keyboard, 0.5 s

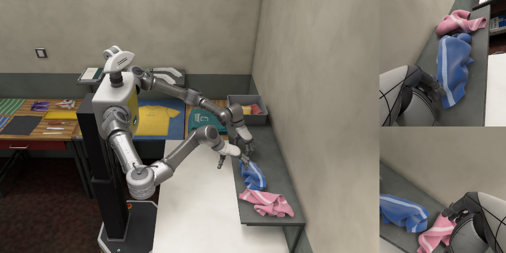R 201 972 980, 9 100 0, 100 -9 -3, 104, tips 9 -10 133, 24 111 135, 6 113 135, -12 114 132. L 298 1118 1250, -5 100 6, -65 -8 75, 66, tips 12 -10 134, 25 -93 136, 6 -92 136, -11 -93 132. Base. Camera 1485, 0 61 80, 100 0 0

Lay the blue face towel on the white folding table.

L> d11 f4 s17 i1 j1 x5 thumb -1 -1 0 index 0 1 -1 middle 1 0 0
